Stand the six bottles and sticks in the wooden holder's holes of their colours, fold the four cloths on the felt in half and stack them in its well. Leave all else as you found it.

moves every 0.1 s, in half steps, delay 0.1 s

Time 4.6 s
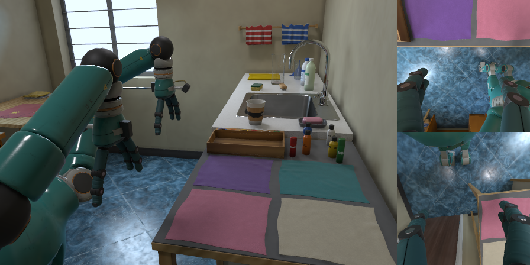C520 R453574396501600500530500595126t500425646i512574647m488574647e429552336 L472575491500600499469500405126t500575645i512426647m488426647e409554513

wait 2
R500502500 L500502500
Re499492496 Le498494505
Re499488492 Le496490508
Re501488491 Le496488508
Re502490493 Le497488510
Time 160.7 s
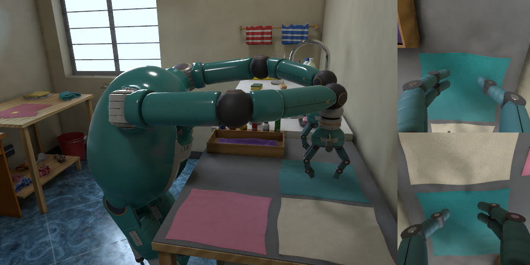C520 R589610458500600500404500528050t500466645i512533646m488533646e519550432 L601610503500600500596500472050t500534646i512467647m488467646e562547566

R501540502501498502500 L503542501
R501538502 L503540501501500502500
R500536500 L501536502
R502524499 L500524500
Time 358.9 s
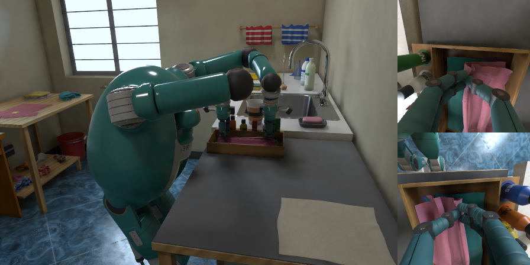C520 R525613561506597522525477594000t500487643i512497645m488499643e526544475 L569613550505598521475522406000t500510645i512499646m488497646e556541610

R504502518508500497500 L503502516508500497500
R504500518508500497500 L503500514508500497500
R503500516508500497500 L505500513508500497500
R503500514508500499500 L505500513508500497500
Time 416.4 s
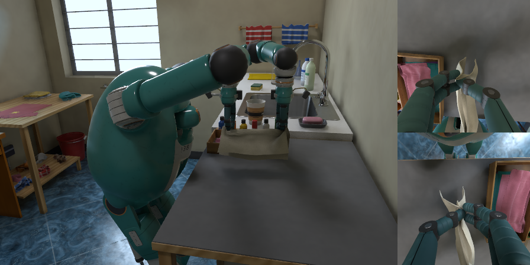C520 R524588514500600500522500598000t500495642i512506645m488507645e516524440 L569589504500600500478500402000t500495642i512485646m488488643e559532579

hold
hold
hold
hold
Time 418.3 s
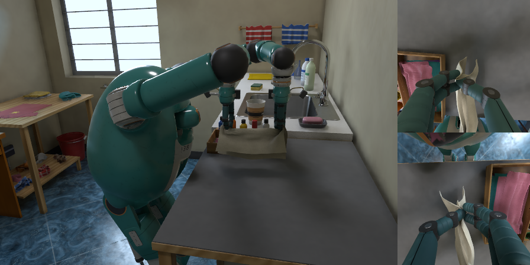C520 R523588517500600500524500597000t500495642i512506645m488507645e517523444 L567589507500600500477500403000t500495642i512485646m488488643e559531582

R494502515 L493502511
R494502515500502500500 L493502511
R495502516 L494502513500502500500
R495502516 L494502513
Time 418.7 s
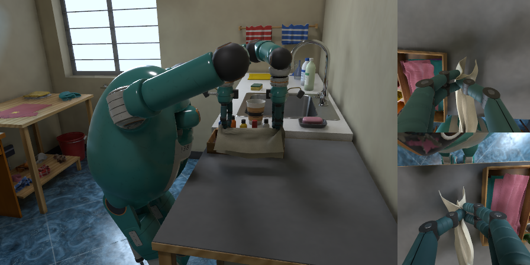C520 R521589521500600500525500597000t500495642i512506645m488507645e518523447 L566589509500600500476500403000t500495642i512485646m488488643e559531585

R495502516 L494502513
R495504516500502500500 L496504514
R498506518 L496504514501502502500
R498506518 L496506514
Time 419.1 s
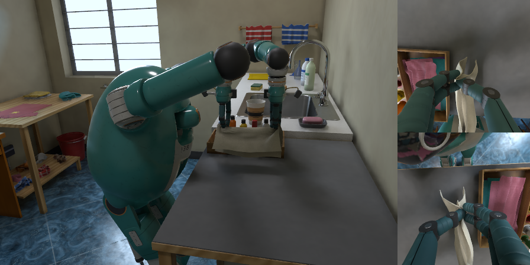C520 R520590524500600500525500597000t500495642i512506645m488507645e519523451 L564590513500600500475500403000t500495642i512485646m488488643e559532588

R497508516 L497508516
R497512516 L497512516
R497514516 L499514515
R499514515 L500516517
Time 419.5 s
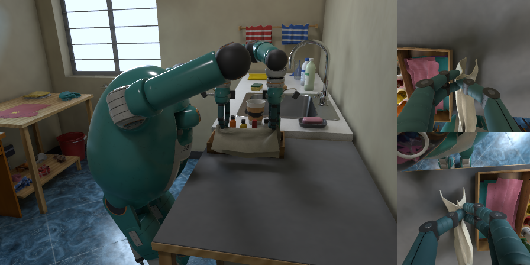C520 R520592528500600500525500597000t500495642i512506645m488507645e520524455 L564592516500600500474500403000t500495642i512485646m488488643e559533591

R499514515 L500516517
R500516517 L500516517
R500516517 L500514517
R500514517 L500512519
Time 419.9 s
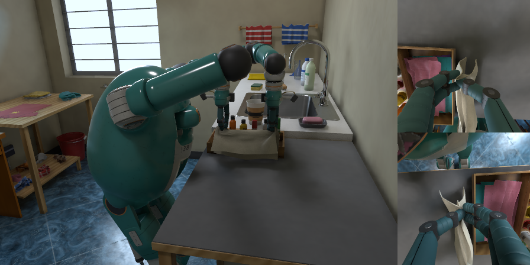C520 R520595532500600500525500597000t500495642i512506645m488507645e522526459 L564595520500600500474500403000t500495642i512485646m488488643e559534595

R500512519 L500514519
R500514519 L500514519
R500514519 L500514519
R500514519e501500523 L500512519
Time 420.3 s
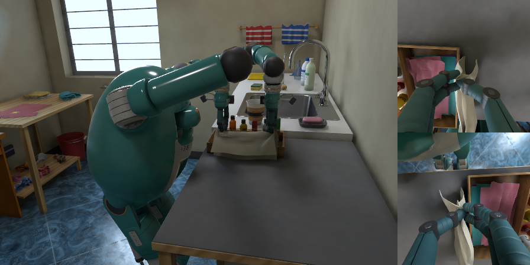C520 R520598536500600500525500597000t500495642i512506645m488507645e523528463 L564598524500600500475500403000t500495642i512485646m488488643e558536599

R500514519 L502512518
R500514519 L502514518
R502512518 L502516518
R504514518 L504514518
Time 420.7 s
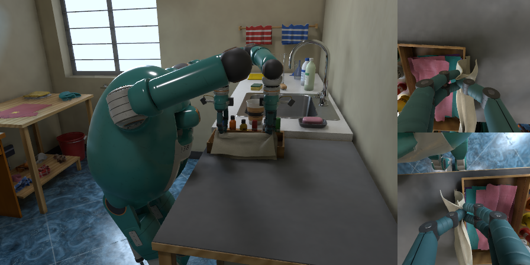C520 R520601540500600500525500597000t500495642i512506645m488507645e523528468 L564601528500600500475500403000t500495642i512485646m488488643e558537603

R504514518502500499500 L502514518502500499500
R502514518 L502514518504500499500
R504516518504502499500 L504514518504500499500
R504516518506500500500 L504514518504500499500
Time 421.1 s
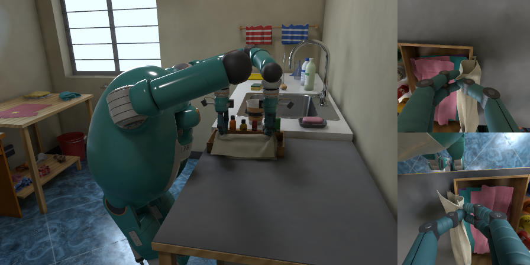C520 R521604544501600501526499597000t500495642i512506645m488507645e524531471 L565604532500600501475501403000t500495642i512485646m488488643e557539605

R503514516 L504514518504500499500
R503512516504500499500 L504514518506500498500
R504512518506500498500 L504514518e497496503
R504512518 L504512518504500499500
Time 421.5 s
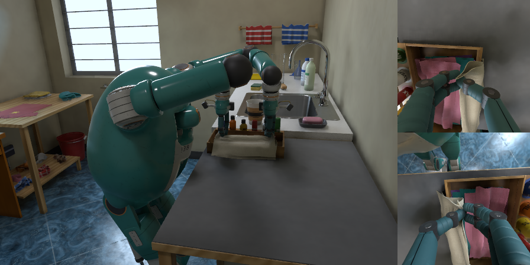C520 R522608548501600505526495597000t500495642i512506645m488507645e525533473 L565608536501600505475505403000t500495642i512485646m488488643e557539607

R504510518504500499500 L506510517504500499500
R505510520506500498500 L506510517504500499500
R505510520 L504508518504500499500
R504510518504500499500 L504508518504500501500
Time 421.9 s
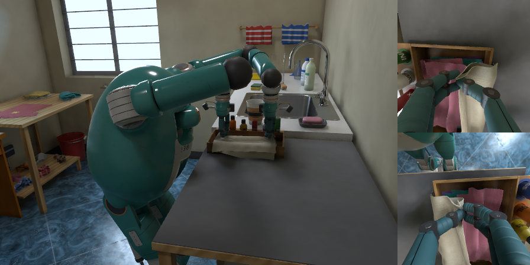C520 R523610552502600508525492596000t500495642i512506645m488507645e525536476 L567610540502600507475508404000t500495642i512485646m488488643e556539609

R504508518504502499500 L506508517506500498500
R505506515504502499500 L506508517506500498500
R505506515506500498500 L504506518
R503506516 L503504516504500499500
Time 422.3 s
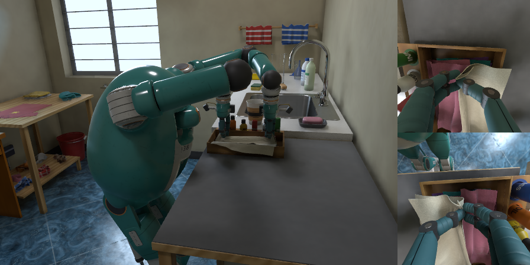C520 R524612556503599511526489596000t500495642i512506645m488507645e525537477 L568612544503599511475512404000t500495642i512485646m488488643e555540610

R503504516504500499500 L505504515
R505504515504500499500 L505504515504500499500
R505504513504500499500 L503504516504500499500
R503504514504500499500 L503504514504500499500
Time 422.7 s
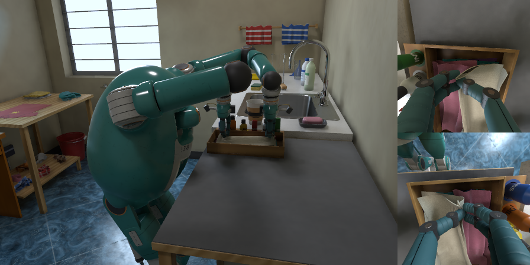C520 R525613559504599513526486596000t500495642i512506645m488507645e525539479 L569613547504599514475514404000t500495642i512485646m488488643e555540612

R503504514 L505504513
R502502512504500499500 L505502513504500499500
R504502511 L502502512
R503502509503500501500 L501502510502500499500
